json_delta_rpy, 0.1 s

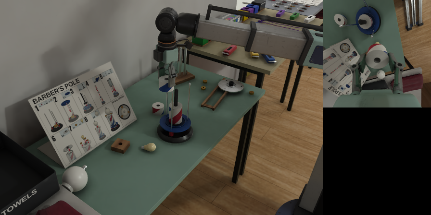R 386 -675 319, 0 1 -100, 36 93 1, 57. Base. Camera 1225 -81 893, -67 -49 -56, -59 80 0

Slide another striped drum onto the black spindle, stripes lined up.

{"arm": {"position": {"x": -16.0, "y": -2.8, "z": 0.6}, "rotation": {"roll": 0.1, "pitch": -0.1, "yaw": -4.3}, "grip": 0.49}}
